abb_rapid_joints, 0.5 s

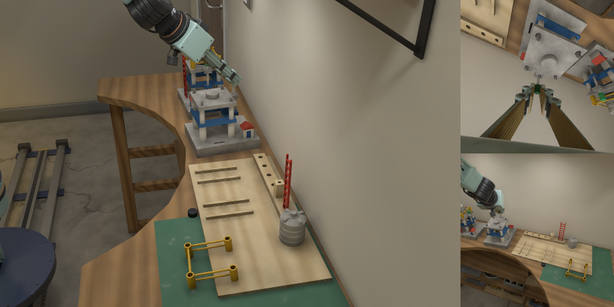R joints 19 30 111 86 27 -116, 911 -139 212, 65 26 -71, -37 93 0, 14. Torso joints 24. Camera 662 -1455 772, 16 84 -53, 98 -19 -1
MoveAbsJ [18.9,30.3,110.6,85.6,27.2,-116.3], vmax, fine, tool0;
g_MoveTo 14.2;
Set_torso [23.7];

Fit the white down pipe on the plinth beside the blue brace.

MoveAbsJ [18.8,32.3,111.5,90.9,26.9,-122.2], vmax, fine, tool0;
g_MoveTo 7.0;
